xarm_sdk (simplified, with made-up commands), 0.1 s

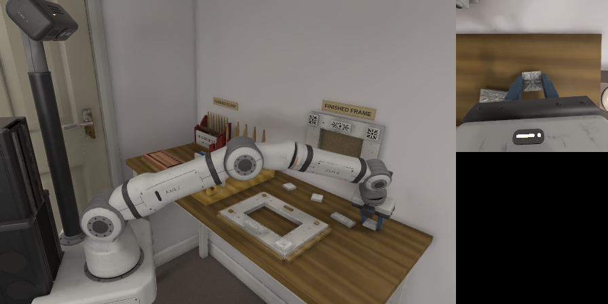R 862 -108 23, 38 23 -90, 51 -86 0, 39. Base. Camera 184 -736 564, 26 89 -36, 96 -28 2
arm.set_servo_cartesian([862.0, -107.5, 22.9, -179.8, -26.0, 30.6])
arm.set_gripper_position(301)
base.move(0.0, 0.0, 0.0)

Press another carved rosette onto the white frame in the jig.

arm.set_servo_cartesian([846.5, -104.1, 42.5, -179.8, -26.0, 30.1])
arm.set_gripper_position(0)
base.move(0.2, 0.0, 0.0)
